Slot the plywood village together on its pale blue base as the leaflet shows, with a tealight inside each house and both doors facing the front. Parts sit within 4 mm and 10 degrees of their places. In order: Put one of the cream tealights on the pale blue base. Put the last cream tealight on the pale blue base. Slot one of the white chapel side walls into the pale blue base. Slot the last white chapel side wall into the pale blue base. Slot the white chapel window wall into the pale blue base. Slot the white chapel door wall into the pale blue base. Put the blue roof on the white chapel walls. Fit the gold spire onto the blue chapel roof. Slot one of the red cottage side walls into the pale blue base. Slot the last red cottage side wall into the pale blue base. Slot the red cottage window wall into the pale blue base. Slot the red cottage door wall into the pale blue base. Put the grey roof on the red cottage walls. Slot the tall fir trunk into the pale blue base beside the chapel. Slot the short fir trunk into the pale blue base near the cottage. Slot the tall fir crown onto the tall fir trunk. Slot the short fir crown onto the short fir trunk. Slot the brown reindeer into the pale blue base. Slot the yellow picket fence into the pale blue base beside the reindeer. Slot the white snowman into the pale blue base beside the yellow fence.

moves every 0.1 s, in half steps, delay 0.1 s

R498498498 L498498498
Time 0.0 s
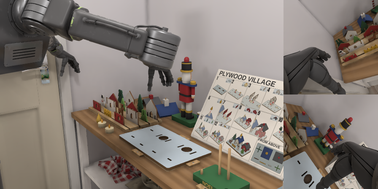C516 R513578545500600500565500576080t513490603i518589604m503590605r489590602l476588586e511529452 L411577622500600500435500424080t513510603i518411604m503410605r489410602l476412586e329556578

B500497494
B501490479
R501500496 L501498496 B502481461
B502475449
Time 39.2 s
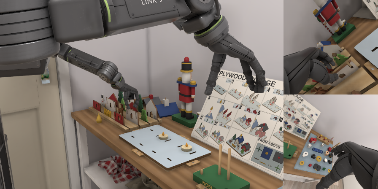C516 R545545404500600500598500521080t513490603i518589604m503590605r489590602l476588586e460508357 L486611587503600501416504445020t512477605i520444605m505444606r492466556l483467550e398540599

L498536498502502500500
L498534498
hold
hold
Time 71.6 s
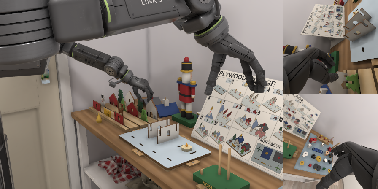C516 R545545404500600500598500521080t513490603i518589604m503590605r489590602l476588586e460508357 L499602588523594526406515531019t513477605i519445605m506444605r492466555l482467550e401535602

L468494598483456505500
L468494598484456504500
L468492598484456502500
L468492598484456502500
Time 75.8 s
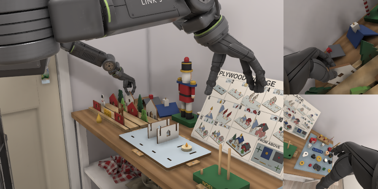C516 R545545405500600500598500521080t513490603i518589604m503590605r489590602l476588586e460508357 L481610641503600502416504445007t513471604i520451605m506450605r492466555l482467550e400531603

Lt500497500i500504500m500505500
Lt500501500i500505500m500505500
Lt500496498i500501499m499501499
Lt501488496i499503498m499503498r500500499l500500498
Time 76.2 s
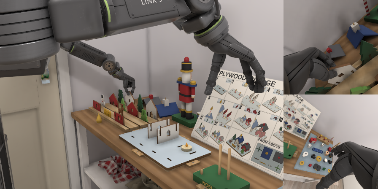C516 R545545405500600500598500521080t513490603i518589604m503590605r489590602l476588586e460508357 L481610641503600502416504445003t513471605i520455606m506454605r492466555l482467550e399531603

Lt502480492i499505497m499505496r500500497l501500498
Li498507497m499507496
L498490498t502484494i498508497l501499498
L498482498r500500498
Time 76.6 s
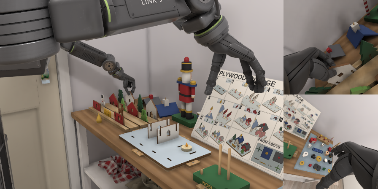C516 R545545405500600500598500521080t513490603i518589604m503590605r489590602l476588586e460508357 L481610641503600502416504445001t513467604i520453605m505453605r492466553l482467548e399531603

L498472500m500508496r500500498l500500498
L498466500r500500498l500500498
L500462498
L500460498r500500498l500499498
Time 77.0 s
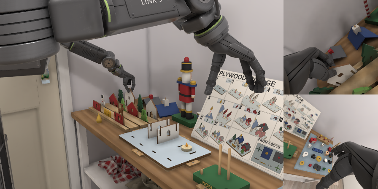C516 R545545405500600500598500521080t513490603i518589604m503590605r489590602l476588586e460508357 L481605642503600502416504445001t513467604i519453605m505453605r492466550l482467545e399527605

L498472498
L498484498
Lr500499498l500499499
hold
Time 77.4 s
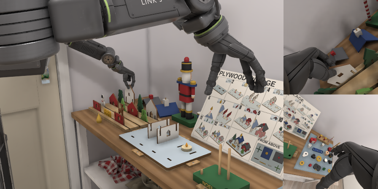C516 R545545405500600500598500521080t513490603i518589604m503590605r489590602l476588586e460508357 L481602642503600502416504445001t513467604i519453605m505453605r492466549l482466544e398524605

hold
L498468500
L498440500
L498422498r500499499l500500499
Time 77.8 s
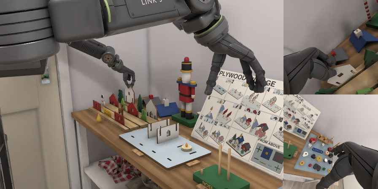C516 R545545405500600500598500521080t513490603i518589604m503590605r489590602l476588586e460508357 L481600642503600502416504445001t513467604i519453605m505453605r492465547l482465543e398522606

L497424496
L497446496
hold
hold
